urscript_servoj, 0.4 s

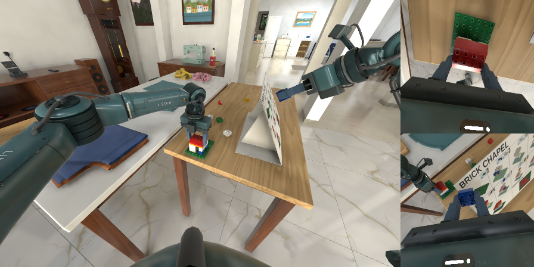R joints 58 58 -16 114 -100 91 11, 493 -282 1053, 66 38 -65, 50 -87 0, 30. L joints 95 6 -97 64 -87 82 30, 555 -13 833, 9 -4 -99, -48 -88 -1, 62. Torso joints 259. Base. Head -3 37. Camera 116 -4 1201, 79 -4 -61, -5 -100 0
servoj([1.0193, 1.0052, -0.2730, 1.9850, -1.7444, 1.5828, 0.1883]) # right
rq_move(185) # right
servoj([1.6519, 0.0968, -1.6886, 1.1192, -1.5106, 1.4247, 0.5149]) # left
rq_move(110) # left
set_torso([0.259])
set_base([0.000, 0.000, 0.0000])
set_head([-0.0492, 0.6506])

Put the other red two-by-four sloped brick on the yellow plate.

servoj([1.0181, 1.0057, -0.2728, 1.9854, -1.7446, 1.5821, 0.1882]) # right
rq_move(211) # right
servoj([1.6467, 0.0960, -1.6914, 1.1175, -1.5132, 1.4204, 0.5146]) # left
rq_move(73) # left
set_base([0.000, 0.000, -0.0002])
